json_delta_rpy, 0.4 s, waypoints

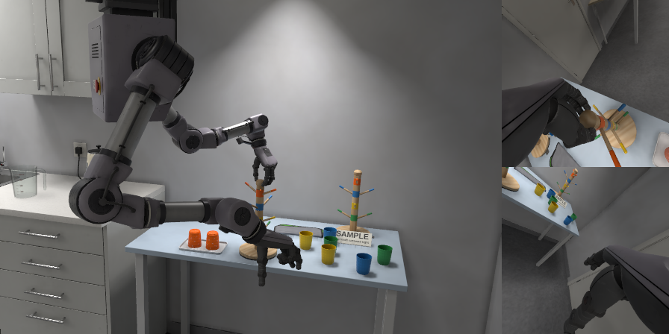R 303 -328 1044, 17 -17 -97, 97 22 14, 96, tips 15 -12 123, 26 105 124, 5 106 125, -11 40 66, -27 37 59. L 572 302 1114, -7 20 -98, -32 92 21, 31, tips 14 -24 124, 23 -70 125, 5 -70 125, -12 -42 56, -27 -39 52. Base. Camera -251 -1255 1568, 44 87 -22, 90 -44 3

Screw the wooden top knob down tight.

{"right": {"position": {"x": -0.7, "y": -0.4, "z": -0.6}, "rotation": {"roll": 0.3, "pitch": 0.0, "yaw": 0.6}, "thumb": {"thumb_x": 0.0, "thumb_y": 0.2, "thumb_z": 0.1}, "index": {"index_x": 0.0, "index_y": -0.1, "index_z": 0.0}, "ring": {"ring_x": 0.1, "ring_y": -0.5, "ring_z": 0.4}, "little": {"little_x": 0.1, "little_y": 0.0, "little_z": -0.1}}, "left": {"position": {"x": -1.8, "y": 0.9, "z": 0.0}, "rotation": {"roll": -0.2, "pitch": 0.2, "yaw": -39.6}, "grip": 0.17, "thumb": {"thumb_x": 3.0, "thumb_y": -19.0, "thumb_z": -5.0}, "index": {"index_x": -0.9, "index_y": 9.9, "index_z": -2.8}, "middle": {"middle_x": 0.0, "middle_y": 9.5, "middle_z": -3.8}, "ring": {"ring_x": 0.1, "ring_y": -0.6, "ring_z": -0.7}, "little": {"little_x": 0.1, "little_y": -0.6, "little_z": -0.7}}}
